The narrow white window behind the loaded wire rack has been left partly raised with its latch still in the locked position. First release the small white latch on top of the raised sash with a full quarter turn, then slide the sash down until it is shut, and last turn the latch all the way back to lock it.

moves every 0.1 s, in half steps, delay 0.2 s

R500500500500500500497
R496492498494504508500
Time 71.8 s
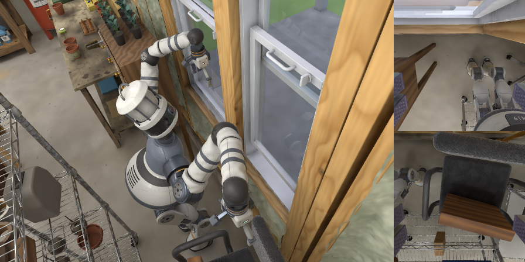C550 R502720331500600500545500411120e497686394 L475720509500600500545500411120e416691525

R490482496487508523491
R484468493480514539500
R480458491472518551486e544538504
R477452489469522558500e540538504
R477450489467522560495e536536502
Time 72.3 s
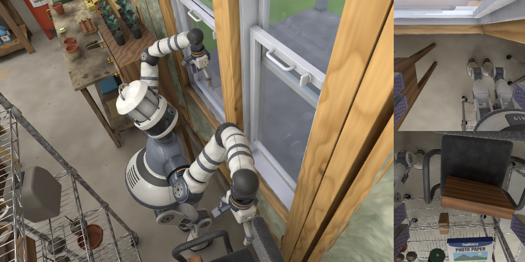C550 R499715330481598490539498408109e500688395 L475720509500600500545500411120e416691525

R477446489467522560500e540540496
R478444491467524560495e548550490
R482442491467524560500
R486440491467524560494
R486438491467524560500
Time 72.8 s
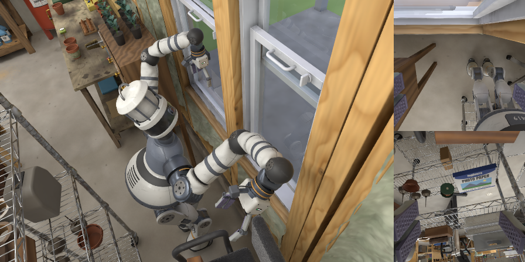C550 R493702327433569474523486404095e511699395 L475720509500600500545500411120e416691525

R486436491467524562495
R488434493469526562500e540560466
R492432492469526562495e538564458
R498430496469524562500e534564456
R506430500469524562494e528566457
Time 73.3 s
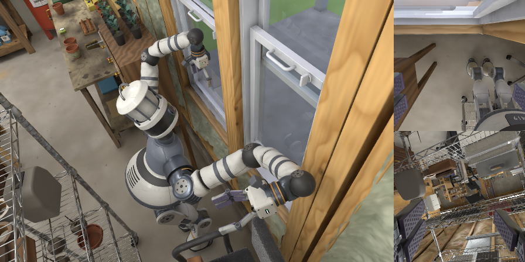C550 R490685325404519480514469406081e521712388 L475720509500600500545500411120e416692525

R512432505467524562500
R518434509469524564495
R521434515469522562500
R521436521469522564495
R523440523471522563500
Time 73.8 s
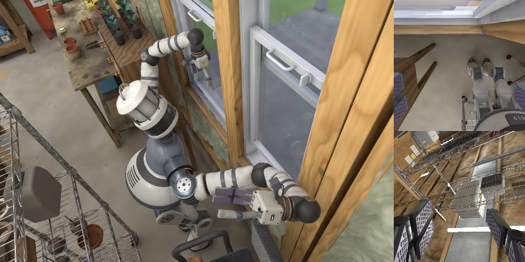C550 R493668326407464503516451414067e527727377 L475720509500600500545500411120e416692525

R525444523471522563494
R525442523471522563500
R525442527473522563494
R526442531473522563500e473546405
R524440537471522563495
